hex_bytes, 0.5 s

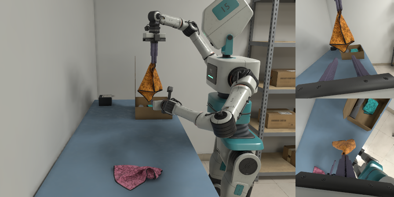R 38 156 1580, 0 100 0, 92 0 38, 2. L 61 372 1442, -21 14 97, 98 0 22, 55. Base. Camera 611, 0 24 97, 100 0 0

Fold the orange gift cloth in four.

7E77927B27F780AA46FCB84B7B88CC86796E803A37800800800
